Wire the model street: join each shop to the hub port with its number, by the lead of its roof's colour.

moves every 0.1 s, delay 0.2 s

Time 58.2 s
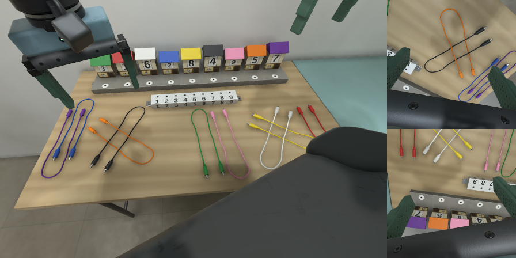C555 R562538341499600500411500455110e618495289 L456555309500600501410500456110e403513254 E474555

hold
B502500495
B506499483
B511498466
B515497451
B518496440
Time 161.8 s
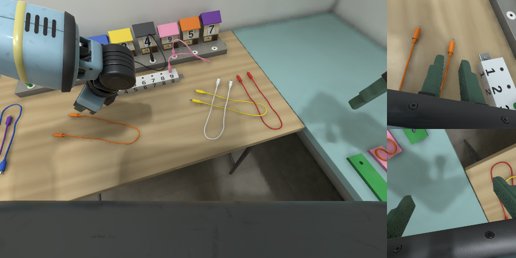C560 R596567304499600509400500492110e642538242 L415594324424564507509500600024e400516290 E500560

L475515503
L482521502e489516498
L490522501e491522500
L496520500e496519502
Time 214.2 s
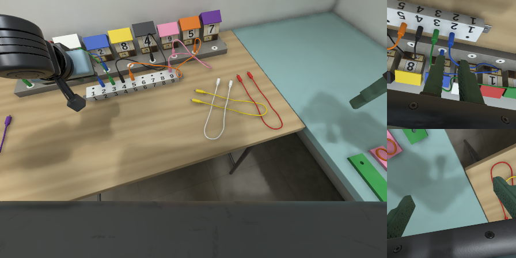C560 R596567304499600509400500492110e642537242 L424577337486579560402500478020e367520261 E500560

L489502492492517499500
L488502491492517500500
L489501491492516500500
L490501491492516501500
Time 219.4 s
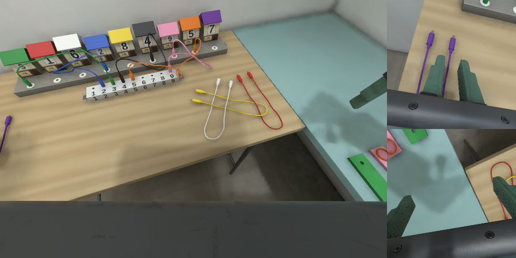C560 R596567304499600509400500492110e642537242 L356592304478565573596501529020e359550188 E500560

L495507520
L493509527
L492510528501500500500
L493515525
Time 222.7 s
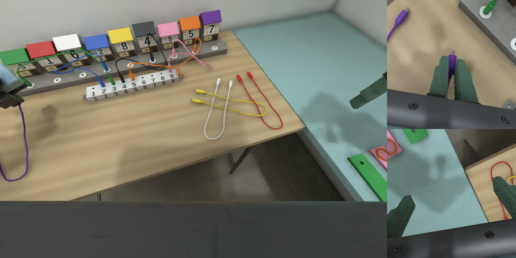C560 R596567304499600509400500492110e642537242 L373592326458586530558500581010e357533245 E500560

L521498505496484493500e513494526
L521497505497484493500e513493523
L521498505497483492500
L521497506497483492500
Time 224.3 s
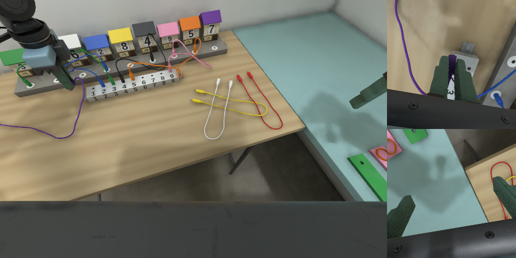C560 R596567304499600509400500492110e642537242 L411587338496600498462501592010e374529273 E500560

L522498510504483493500
L521499509505483493500
L522499509505484493500
L522499509506484494500e502498502
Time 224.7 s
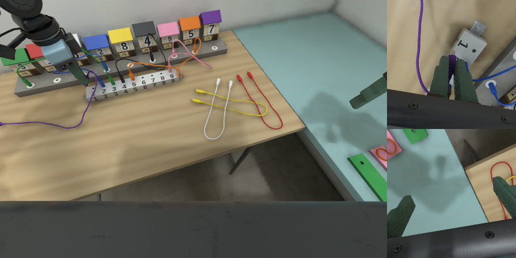C560 R596567304499600509400500492110e642537242 L422587342508600505438501578010e376530275 E500560

L521499510506484494500
L521498510506484495500
L520498510506483495500
L520498510507483495500
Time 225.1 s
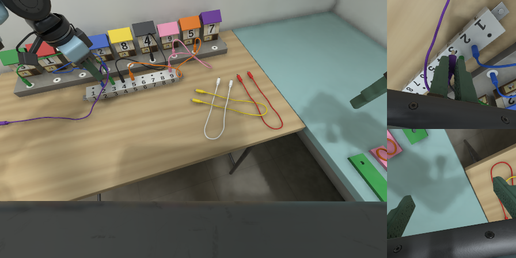C560 R596566304499600509400500492110e642537242 L431586346513598515422501563010e378530276 E500560

L520499510507484496500
L520499510507484497500
L520498510508483497500
L519498510508483497500e508497507
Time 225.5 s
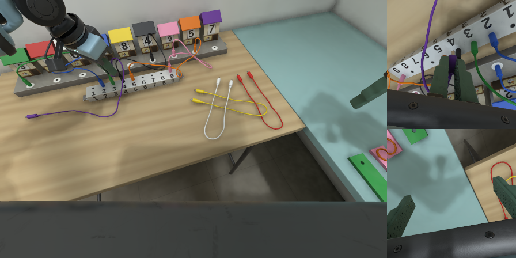C560 R596566304499600509400500492110e642537242 L439585351514595528409501542010e380530278 E500560

Re499503501 L519498510508483498500e511495509
L518498510508483498500e514497511
Re500495498 L519498511508484498500e515497513
L518500510508484499500
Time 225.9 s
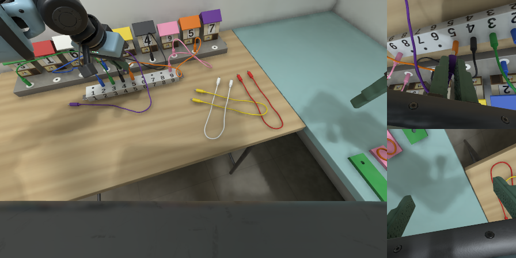C560 R596567304499600509400500492110e642539242 L448584355508590543401501517010e385529282 E500560

L518496510509483500500
L518497509508483501500
L518498509508483501500
L517502510508483501500
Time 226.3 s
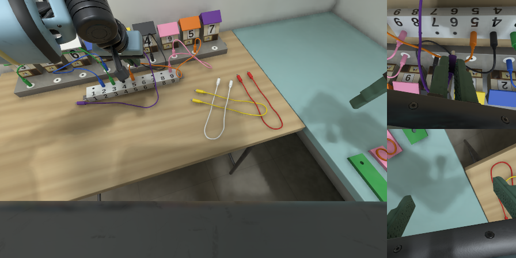C560 R596567304499600509400500492110e642537242 L457583360495583555401501489010e393528288 E500560

L515507511508485502500
L509518512506489502500e526507512
L503524511503494501500e515512507
L500517506501498500500e506509503
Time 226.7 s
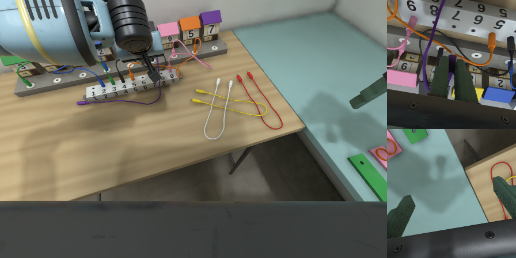C560 R596567304499600509400500492110e642537242 L462589365481577561405501470010e405531295 E500560

hold
L501499500
hold
hold
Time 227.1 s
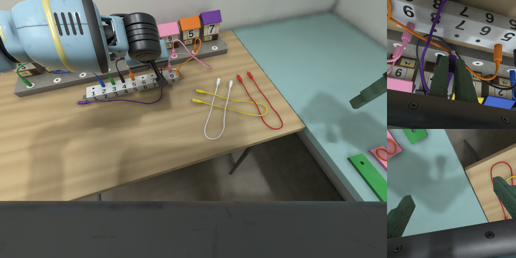C560 R596566304499600509400500492110e642537242 L462592366481577561405501469010e407533295 E500560

hold
L499505500
L498509499
L498512499
L500513499
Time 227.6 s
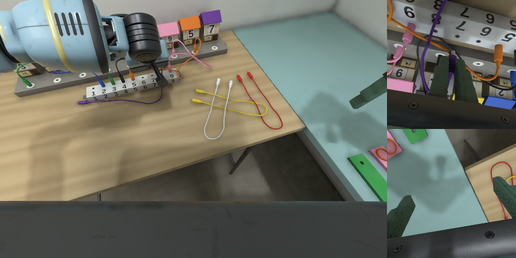C560 R596567304499600509400500492110e642537242 L462593366481577561405501469010e407534295 E500560

L500512500
L500509500
L500508500
L500507499
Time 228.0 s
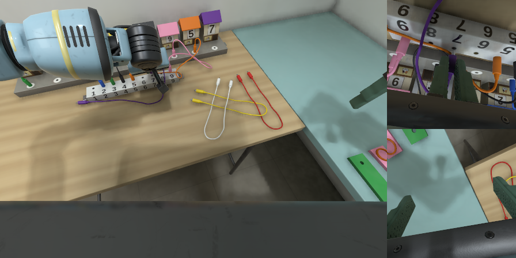C560 R596567304499600509400500492110e642537242 L462598366481577561405501469010e407537296 E500560

L500507499
hold
hold
L500510499
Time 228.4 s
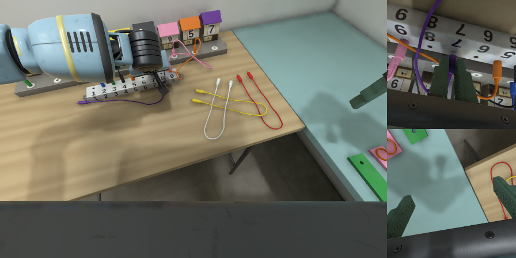C560 R596567304499600509400500492110e642537242 L462599366481576562405501469010e407537296 E500560

L500515499
L500520499
L500523499
L499521499
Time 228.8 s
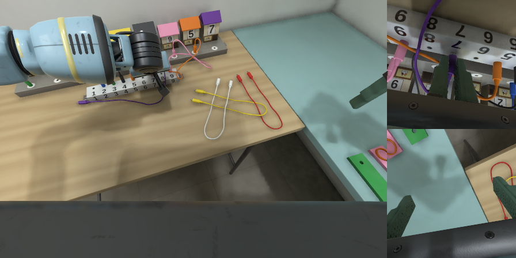C560 R596567304499600509400500492110e642537242 L462600366480575563405501469010e408539296 E500560

L499519499
L499515499e502501501
L499510499
L500505500
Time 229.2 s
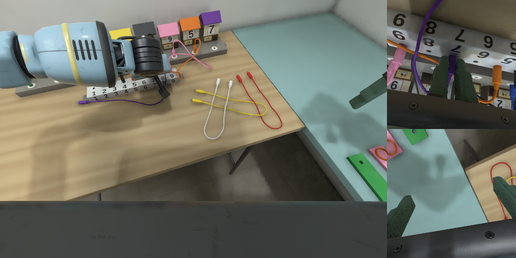C560 R596567304499600509400500492110e642538242 L462601366480575564405501469010e408538296 E500560

L500501500
L500500500
hold
hold
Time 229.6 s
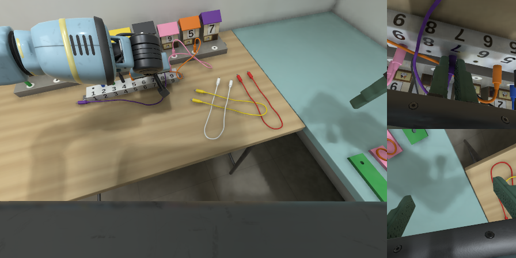C560 R596566304499600509400500492110e642537242 L462600365481577561405501469010e408537296 E500560

L500500500499500500510
hold
hold
hold
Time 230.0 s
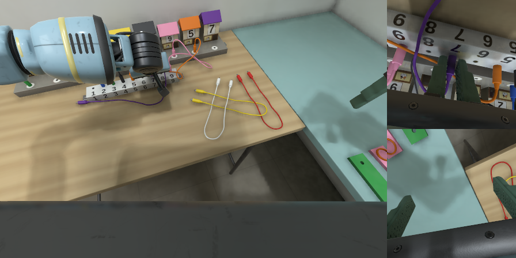C560 R596566304499600509400500492110e642537242 L462600365481577561405501469020e408537296 E500560

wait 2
L503490488
L507479477
L509466473e495478497
L508459475
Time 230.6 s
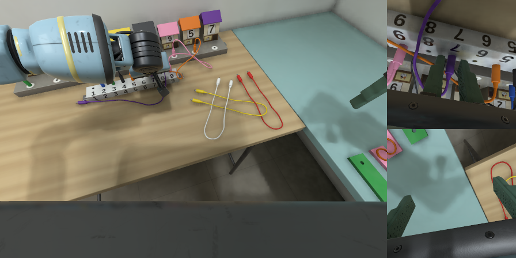C560 R596566304499600509400500492110e642537241 L463596361481577561405501469020e406535295 E500560

L502458479498504500500
L495465483495509499500
L489480489494513498500
L486495494493516499500
